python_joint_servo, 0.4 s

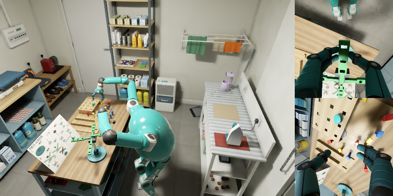R joints 115 129 -94 96 -73 74 -10, 381 -618 1017, 34 0 -94, -94 -1 -34, 65, tips 0 -42 146, 12 41 147, -12 41 147. L joints 145 46 -87 110 -53 80 171, 339 -18 1075, -2 -3 -100, 16 99 -3, 20, tips 0 18 145, 12 -19 146, -12 -19 146. Torso joints 424. Base. Camera 322 1119 2201, -23 -78 -58, -96 29 -2
right.servo_j([2.007, 2.249, -1.637, 1.673, -1.266, 1.293, -0.176])
right.gripper.move(0.065)
right.move_thumb(0.000, -0.042, 0.146)
right.move_index(0.012, 0.041, 0.147)
right.move_middle(-0.012, 0.041, 0.147)
left.servo_j([2.533, 0.807, -1.514, 1.923, -0.926, 1.397, 2.987])
left.gripper.move(0.020)
left.move_thumb(0.000, 0.018, 0.145)
left.move_index(0.012, -0.019, 0.146)
left.move_middle(-0.012, -0.019, 0.146)
torso.move(0.424)
base.move(0.000, 0.000, 0.000)

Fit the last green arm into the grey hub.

right.gripper.move(0.066)
left.servo_j([2.513, 0.800, -1.527, 1.945, -0.951, 1.368, 2.995])
left.gripper.move(0.004)
left.move_thumb(0.000, 0.004, 0.139)
left.move_index(0.012, -0.007, 0.142)
left.move_middle(-0.012, -0.007, 0.142)
